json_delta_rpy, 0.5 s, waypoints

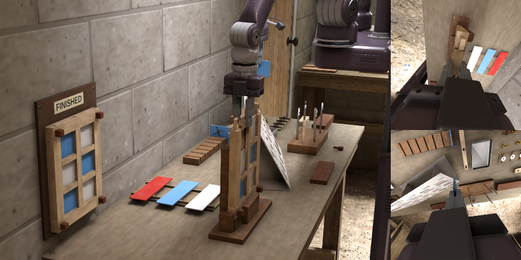R 379 -78 342, -1 -1 -100, -1 -100 1, 4. L 216 614 296, 0 0 -100, 100 0 0, 21. Base. Camera -238 2093 710, 36 -89 -27, -93 -37 1

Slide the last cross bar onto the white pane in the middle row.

{"right": {"position": {"x": 0.2, "y": 0.3, "z": 0.0}, "grip": 0.00}, "left": {"position": {"x": 0.3, "y": 1.1, "z": -51.2}, "grip": 0.17}, "base": {"forward": -0.1, "left": 0.2, "turn_left": 0.0}}
